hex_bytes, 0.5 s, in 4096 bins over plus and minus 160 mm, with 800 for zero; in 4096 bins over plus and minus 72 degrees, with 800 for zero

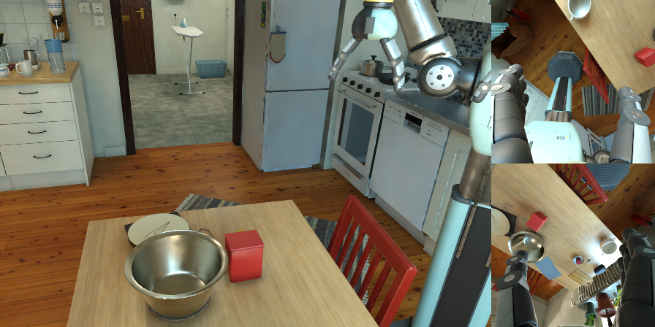R 276 188 851, 1 100 0, 88 0 -48, 126, tips 0 -75 145, 23 74 147, 0 74 147, -23 74 147. L 472 161 602, 0 100 0, -87 0 48, 126, tips 0 76 145, 23 -74 147, 0 -74 147, -23 -74 147. Camera 1558, 1 43 90, 100 -3 0

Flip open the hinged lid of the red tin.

78D70298280C7F78091F380089380280076A80280076A80280076A8027EA7DD7FA800800800000800800800800800800800800800800800800
